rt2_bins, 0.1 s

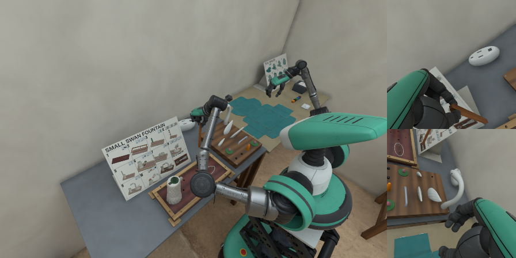R 459 -398 274, -1 0 -100, 65 76 -1, 31, tips 15 23 125, 23 69 125, 6 70 125, -10 40 66, -21 39 60. L 573 139 258, 0 -1 -100, -100 2 0, 0, tips 15 -36 124, 16 -56 125, 6 -45 63, -10 -43 56, -22 -41 51. Base. Camera 83 686 889, 52 -53 -67, -68 -73 4

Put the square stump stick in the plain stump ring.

0 128 128 128 128 128 128 172 128 128 128 128 128 128 128 128 128 128 128 128 128 128 128 122 145 133 128 128 128 255 128 128 128 128 128 128 128 128 128 128 128 128 128 128 128 128 128 128
